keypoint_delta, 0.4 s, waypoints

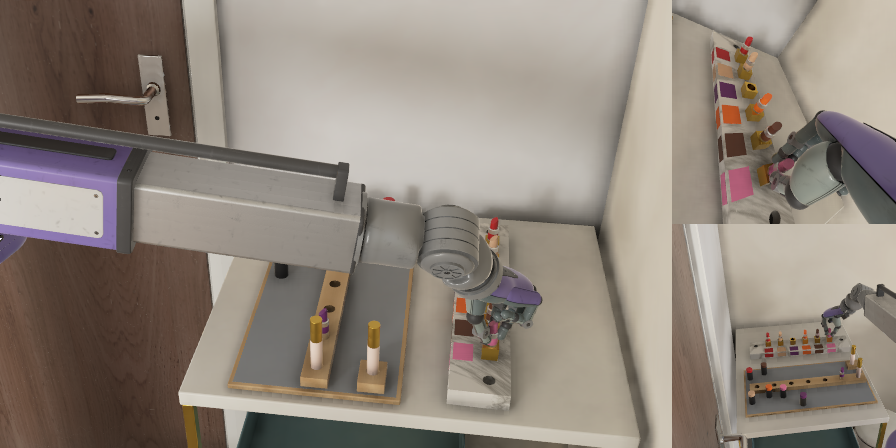R 207 733 851, 1 100 0, 80 -1 60, 6, tips 15 37 121, 24 58 122, 8 59 122, -8 29 64, -17 31 56. Base. Camera 1619, 0 55 83, 100 0 0

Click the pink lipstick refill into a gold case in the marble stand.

R500504501503501503493501495t500504498i499499499m499498499r500500499l501500501 B500500500
